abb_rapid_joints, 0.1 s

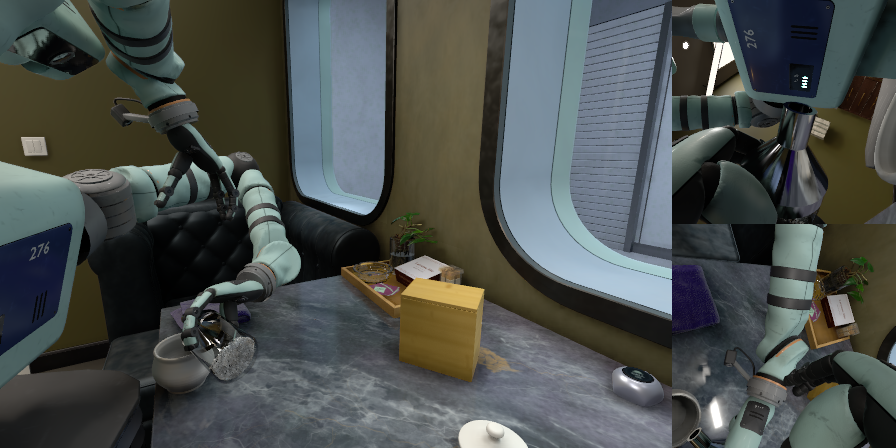R joints 156 21 -79 96 -96 99 -145, 309 145 1024, -13 -35 -93, 75 58 -32, 81, tips 13 -10 103, 18 89 104, 3 90 105. L joints 102 74 -108 128 1 52 16, 329 51 851, -15 -75 -64, 54 48 -69, 45, tips 14 -11 105, 17 -66 105, 3 -71 105. Torso joints 113. Camera 438 -376 1105, 15 97 -21, 99 -15 -2
T_ROB_R: MoveAbsJ [155.5,21.4,-78.9,96.2,-95.8,98.6,-144.9], vmax, fine, tool0;
T_ROB_R: g_MoveTo 80.6;
T_ROB_R: Set_thumb [12.6,-10.3,103.3];
T_ROB_R: Set_index [17.8,89.0,104.3];
T_ROB_R: Set_middle [3.4,89.6,105.3];
T_ROB_L: MoveAbsJ [101.7,74.2,-107.7,128.0,0.9,51.7,16.1], vmax, fine, tool0;
T_ROB_L: g_MoveTo 44.7;
T_ROB_L: Set_thumb [13.6,-11.2,104.5];
T_ROB_L: Set_index [17.2,-66.1,105.1];
T_ROB_L: Set_middle [2.9,-71.0,105.4];
Set_torso [113.1];

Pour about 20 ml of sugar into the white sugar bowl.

T_ROB_R: MoveAbsJ [155.6,20.3,-78.7,95.5,-95.4,98.7,-145.5], vmax, fine, tool0;
T_ROB_L: MoveAbsJ [102.9,72.5,-107.6,128.5,-3.9,51.6,14.4], vmax, fine, tool0;
T_ROB_L: g_MoveTo 30.2;
T_ROB_L: Set_thumb [15.1,-42.7,96.5];
T_ROB_L: Set_index [16.9,-46.1,101.2];
T_ROB_L: Set_middle [3.3,-58.1,103.1];
